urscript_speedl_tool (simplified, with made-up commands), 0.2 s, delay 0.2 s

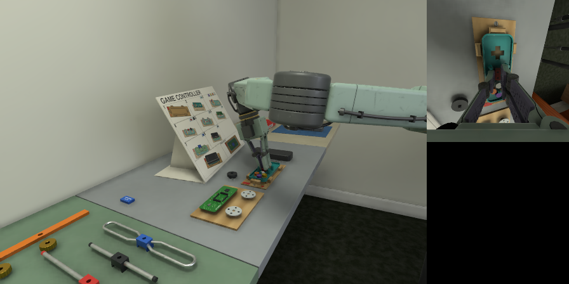R 148 304 759, 26 95 -17, 81 -31 -50, 12. Base. Camera 342, -1 28 96, 100 4 0

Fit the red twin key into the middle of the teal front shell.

speedl(in_tool([0.000, 0.000, 0.000, 0.00, 0.00, 0.00]), a=5)
rq_move(220)
set_base([0.000, 0.000, 0.00])
